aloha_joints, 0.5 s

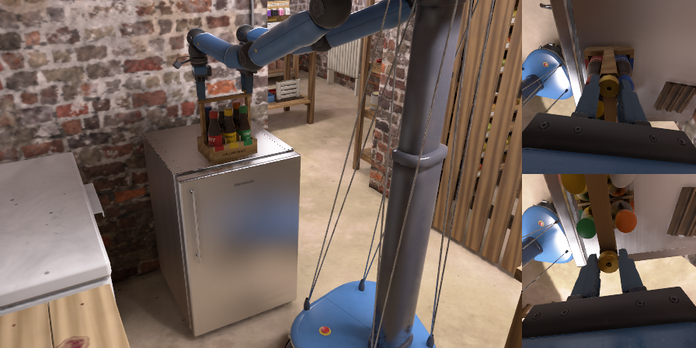R joints -24 59 37 0 -96 125, 673 52 1113, 0 0 -100, 98 -18 0, 29. L joints 3 55 46 0 -101 -118, 717 250 1116, 0 0 -100, 91 -42 0, 29. Torso joints 831. Base. Camera -798 1180 1626, 70 -57 -44, -64 -77 -1
[0.053, 0.959, 0.800, 0.000, -1.758, -2.058, 0.31, -0.424, 1.029, 0.649, -0.001, -1.677, 2.174, 0.31, 0.831, 0.000, 0.000, 0.000]

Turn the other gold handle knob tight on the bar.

[0.052, 0.969, 0.775, -0.001, -1.749, -2.580, 0.20, -0.422, 1.038, 0.631, -0.001, -1.670, 2.691, 0.20, 0.831, 0.000, 0.000, 0.000]
